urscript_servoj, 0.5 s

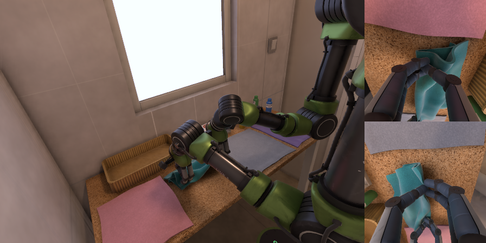R joints -44 -2 118 -38 -99 -122, 398 -10 58, 0 0 -100, -90 44 0, 0, tips 0 -4 141, 12 6 144, -12 6 144. L joints -11 -5 117 10 -73 165, 477 126 28, 0 0 -100, 90 -44 0, 0, tips 0 0 142, 12 0 145, -12 0 145. Torso joints 595. Base. Camera 171 510 517, 52 -72 -45, -84 -52 -13
servoj([-0.7631, -0.0269, 2.0658, -0.6578, -1.7199, -2.1305]) # right
rq_move(255) # right
set_thumb([0.000, -0.004, 0.141]) # right
set_index([0.012, 0.006, 0.144]) # right
set_middle([-0.012, 0.006, 0.144]) # right
servoj([-0.1883, -0.0854, 2.0341, 0.1795, -1.2692, 2.8819]) # left
rq_move(255) # left
set_thumb([0.000, 0.000, 0.142]) # left
set_index([0.012, 0.000, 0.145]) # left
set_middle([-0.012, 0.000, 0.145]) # left
set_torso([0.595])
set_base([0.000, 0.000, 0.0000])

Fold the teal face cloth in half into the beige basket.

set_thumb([0.000, 0.012, 0.132]) # right
set_index([0.012, -0.008, 0.137]) # right
set_middle([-0.012, -0.009, 0.136]) # right
servoj([-0.1872, -0.0832, 2.0366, 0.1798, -1.2747, 2.8819]) # left
rq_move(190) # left
set_thumb([0.000, 0.026, 0.145]) # left
set_index([0.012, -0.024, 0.146]) # left
set_middle([-0.012, -0.024, 0.146]) # left
